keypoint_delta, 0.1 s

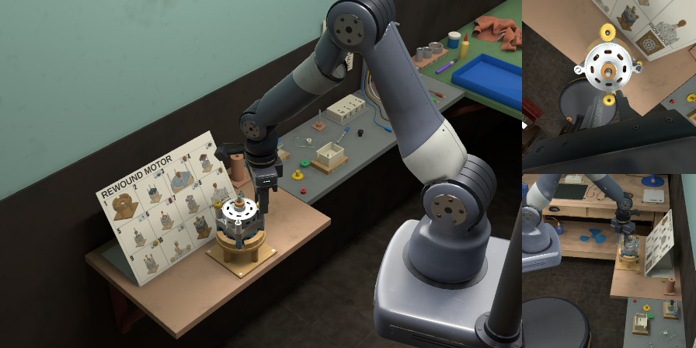R -8 1031 1213, 0 100 0, -23 0 97, 27. Base. Camera 1189, -1 62 79, 100 1 0

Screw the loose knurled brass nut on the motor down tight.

R500500500520501510481501490 B500500500
